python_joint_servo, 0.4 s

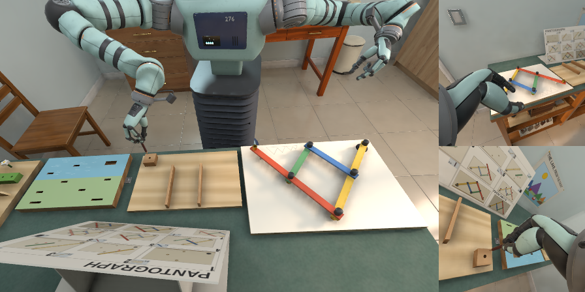R joints 100 63 -102 123 74 -98 150, 507 -206 934, 14 -7 -99, 89 -43 16, 0, tips 13 30 105, 19 39 104, 6 46 106. L joints -49 51 67 127 136 -75 36, 248 449 1030, 16 -62 -77, -97 -25 0, 16, tips 13 -20 105, 13 -60 106, 5 -37 62. Torso joints 230. Base. Camera 887 139 1380, -64 -15 -75, -16 99 -7
right.servo_j([1.751, 1.097, -1.788, 2.155, 1.296, -1.716, 2.612])
right.gripper.move(0.000)
right.move_thumb(0.013, 0.030, 0.105)
right.move_index(0.019, 0.039, 0.104)
right.move_middle(0.006, 0.046, 0.106)
left.servo_j([-0.860, 0.895, 1.162, 2.208, 2.366, -1.311, 0.637])
left.gripper.move(0.016)
left.move_thumb(0.013, -0.020, 0.105)
left.move_index(0.013, -0.060, 0.106)
left.move_middle(0.005, -0.037, 0.062)
torso.move(0.230)
base.move(0.000, 0.000, 0.000)

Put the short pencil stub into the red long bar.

right.servo_j([1.766, 1.102, -1.781, 2.158, 1.320, -1.724, 2.605])
right.move_thumb(0.013, 0.033, 0.104)
right.move_index(0.020, 0.042, 0.105)
right.move_middle(0.006, 0.044, 0.105)
left.move_index(0.012, -0.060, 0.105)
left.move_middle(0.006, -0.037, 0.062)
